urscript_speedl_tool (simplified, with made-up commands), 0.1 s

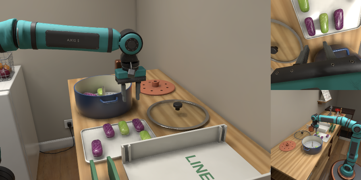R -27 395 849, -1 100 2, -95 0 -30, 44. Camera 1381, -1 39 92, 100 2 0

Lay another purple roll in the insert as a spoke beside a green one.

speedl(in_tool([0.092, -0.032, 0.159, -0.01, 0.05, 0.00]), a=5)
rq_move(153)
